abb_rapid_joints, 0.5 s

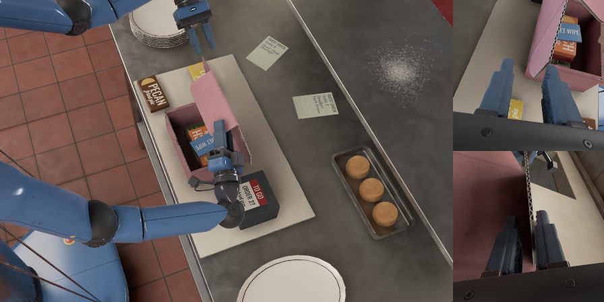R joints 8 23 56 103 -84 -47, 617 -72 221, 28 94 20, -58 0 81, 19. L joints 16 43 51 55 -101 88, 669 197 211, 8 -82 -57, -99 -11 0, 33. Torso joints 830. Base. Camera 324 -723 1327, 22 45 -86, 93 -37 4
T_ROB_R: MoveAbsJ [7.9,22.9,55.9,103.0,-84.0,-46.9], vmax, fine, tool0;
T_ROB_R: g_MoveTo 19.0;
T_ROB_L: MoveAbsJ [15.9,43.0,51.0,55.2,-100.5,87.9], vmax, fine, tool0;
T_ROB_L: g_MoveTo 32.8;
Set_torso [830.2];
Set_base [0.0,0.0,0.0];

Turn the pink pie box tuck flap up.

T_ROB_R: MoveAbsJ [13.1,24.0,57.7,97.1,-87.8,-29.6], vmax, fine, tool0;
T_ROB_R: g_MoveTo 33.1;
T_ROB_L: MoveAbsJ [15.9,43.1,50.9,55.2,-100.5,87.8], vmax, fine, tool0;
Set_base [0.2,0.0,0.0];
